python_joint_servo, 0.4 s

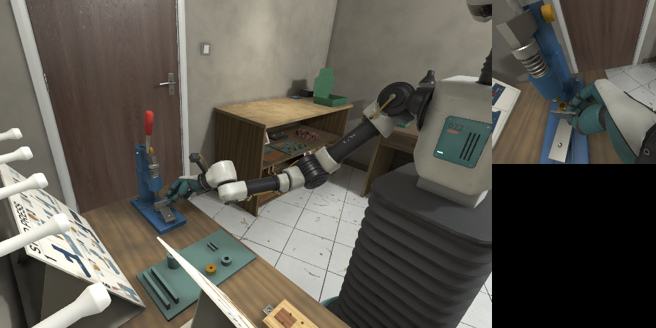R joints 26 29 66 -17 -51 123, 589 -580 59, 75 -7 -66, -16 -98 -7, 0, tips 14 39 124, 24 52 125, 5 54 126, -10 43 56, -22 42 51. Torso joints 292. Base. Camera 845 147 559, -56 -71 -42, -80 60 7
arm.servo_j([0.446, 0.504, 1.152, -0.299, -0.896, 2.142])
arm.gripper.move(0.000)
arm.move_thumb(0.014, 0.039, 0.124)
arm.move_index(0.024, 0.052, 0.125)
arm.move_middle(0.005, 0.054, 0.126)
arm.move_ring(-0.010, 0.043, 0.056)
arm.move_little(-0.022, 0.042, 0.051)
torso.move(0.292)
base.move(0.000, 0.000, 0.000)

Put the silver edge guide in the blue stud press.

arm.servo_j([0.441, 0.556, 1.129, -0.099, -0.758, 1.941])
arm.move_thumb(0.020, 0.066, 0.111)
arm.move_index(0.021, 0.042, 0.120)
arm.move_middle(0.005, 0.039, 0.117)
arm.move_little(-0.021, 0.041, 0.051)
